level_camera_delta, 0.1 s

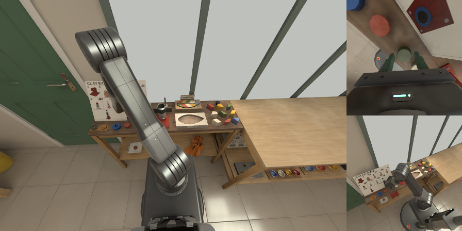R -252 684 510, 0 100 0, 54 0 84, 55. Base. Camera 717, 0 75 66, 100 0 0

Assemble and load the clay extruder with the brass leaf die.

R500505501500500500500
